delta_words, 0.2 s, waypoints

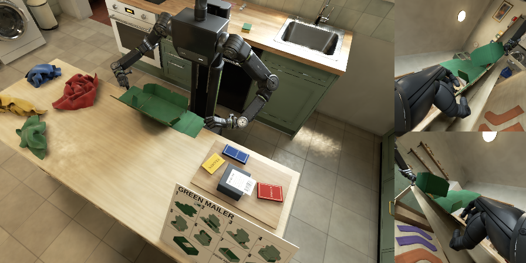R -392 949 1009, 38 60 -70, 28 -80 -53, 18, tips 13 18 90, 14 60 91, 5 37 63, -8 34 56, -18 33 50. L 95 948 738, -80 60 -3, 60 80 3, 15, tips 14 -19 90, 14 -58 91, 5 -36 62, -8 -34 55, -18 -33 50. Base. Camera 1769, 4 81 59, 100 -5 0

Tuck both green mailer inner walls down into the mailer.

R right 11 down 4 near 13 tipnear 1 tipright 1 open 1t500500500i500500500m500500501r499500500l500500500 L left 19 down 4 away 4 tipleft 1 open 2t501501500i500497501m500500501r500499500l500500501 B500500500
